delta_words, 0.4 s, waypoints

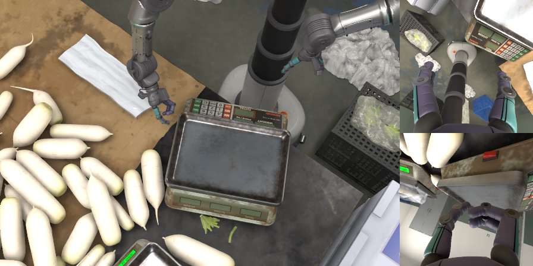R -44 1295 567, 38 68 -63, 57 36 74, 0, tips 0 0 97, 8 8 72, -8 8 72. L 309 1154 660, 0 100 0, -99 0 -14, 83, tips 0 50 96, 8 -49 97, -8 -49 97. Camera 1463, 3 92 38, 100 -4 0

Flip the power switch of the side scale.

R left 14 down 36 away 9 tipaway 5 ccw 13 tipright 6t500500500i500500500m500500500 L down 3 tipaway 0
